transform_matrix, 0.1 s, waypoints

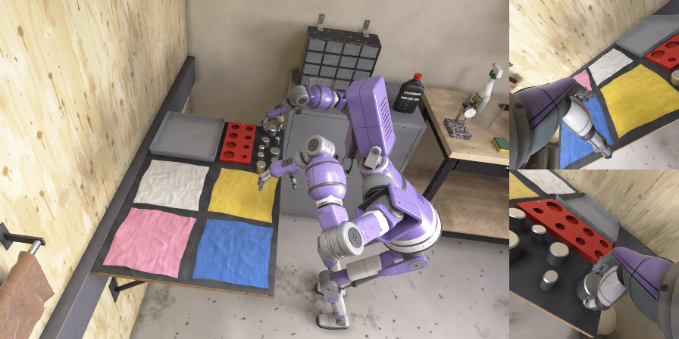R 484 -401 932, 0 0 -100, 100 1 0, 42, tips 15 18 124, 24 75 125, 6 76 125, -10 43 56. L 455 140 1096, 0 0 -100, -100 0 0, 96, tips 15 12 123, 21 -106 124, 4 -106 125, -13 -107 122. Base. Camera 543 1015 1980, 0 -73 -69, -99 -9 9
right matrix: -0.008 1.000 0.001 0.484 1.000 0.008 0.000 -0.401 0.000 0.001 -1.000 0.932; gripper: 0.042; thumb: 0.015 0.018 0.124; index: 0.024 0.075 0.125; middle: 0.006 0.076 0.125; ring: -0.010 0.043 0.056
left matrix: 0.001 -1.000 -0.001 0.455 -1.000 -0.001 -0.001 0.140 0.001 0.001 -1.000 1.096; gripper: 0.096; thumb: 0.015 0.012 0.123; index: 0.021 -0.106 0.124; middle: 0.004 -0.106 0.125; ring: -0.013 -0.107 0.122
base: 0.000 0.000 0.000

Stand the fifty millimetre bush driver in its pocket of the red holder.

right matrix: 0.001 1.000 0.000 0.484 1.000 -0.001 0.000 -0.401 0.000 0.000 -1.000 0.932; gripper: 0.028; thumb: 0.016 0.040 0.119; index: 0.023 0.064 0.123; middle: 0.006 0.063 0.122
base: 0.000 0.001 0.000
